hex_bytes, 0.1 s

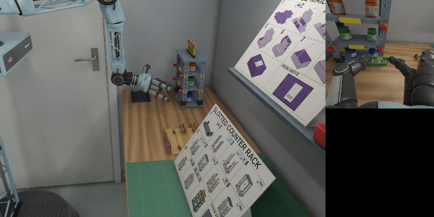R 44 584 1413, 96 25 10, 11 -2 -99, 48, tips 0 -37 176, 30 117 164, 0 34 178, -30 117 164. Base. Camera 1509, 1 45 89, 100 -3 0

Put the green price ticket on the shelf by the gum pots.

84370B83C800800800B07800800800800800800800800800800800800800800800
